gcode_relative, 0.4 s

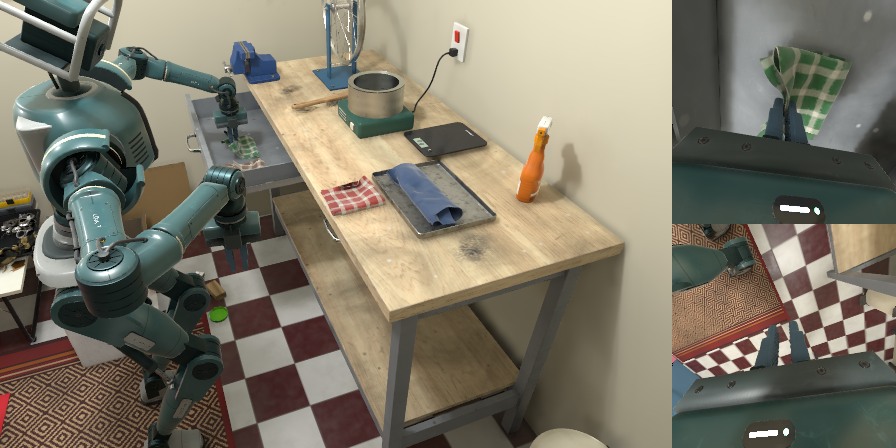R 283 -314 922, 0 0 -100, 98 -18 0, 16. L 413 530 776, 0 9 -100, 100 1 0, 5. Base. Camera 214 -1145 1647, 26 75 -61, 94 -34 -1

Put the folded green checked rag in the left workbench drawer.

T2 G91 G1 X-7.7 Y-0.2 Z-13.1 A0.0 B0.0 C0.0 S5.5
